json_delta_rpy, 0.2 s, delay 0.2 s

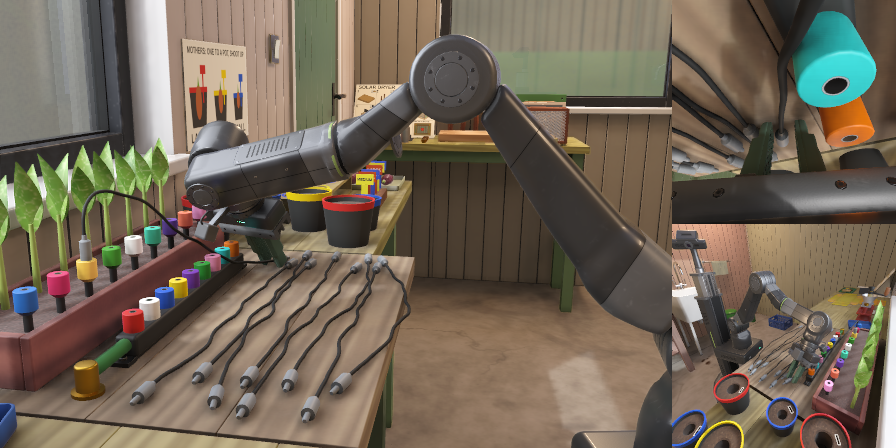R 602 -358 16, -29 -46 -84, 84 -54 0, 21. Base. Camera 522 716 314, -2 -98 -22, -100 2 0

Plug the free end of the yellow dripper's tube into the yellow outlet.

{"arm": {"position": {"x": -1.7, "y": -2.0, "z": 0.0}, "rotation": {"roll": 0.1, "pitch": 0.1, "yaw": 0.0}, "grip": 0.00}}
